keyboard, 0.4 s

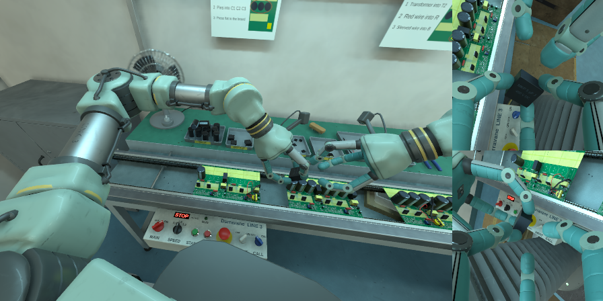R 239 307 270, -65 72 26, 66 70 -27, 41, tips 0 -28 146, 25 14 147, -25 14 146. L 190 339 282, 65 71 -27, 38 -61 -69, 33, tips 0 23 146, 22 -13 146, -22 -13 146. Base. Head 22 42. Camera 670, 2 68 73, 100 -3 0

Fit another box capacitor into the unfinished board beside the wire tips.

R> d1 s1 x1 L> d1 s1 x15 B 5 3 10.8
